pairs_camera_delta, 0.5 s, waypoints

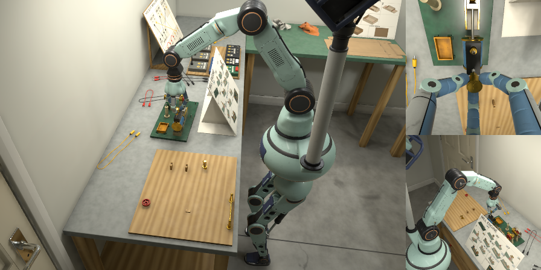R -120 -119 1416, 0 79 61, 77 39 -50, 18, tips 0 -16 146, 16 9 146, -15 8 146. Base. Camera 1853, 3 -76 -65

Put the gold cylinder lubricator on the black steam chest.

position x=+0 y=+8 z=+7 rotation rx=-0.1 ry=+0.1 rz=+0.0 grip=-15 thumb thumb_x=+0 thumb_y=+8 thumb_z=-4 index index_x=-10 index_y=-5 index_z=-5 middle middle_x=+9 middle_y=-7 middle_z=-5 | base forward=+0 left=+0 turn_left=+0.0
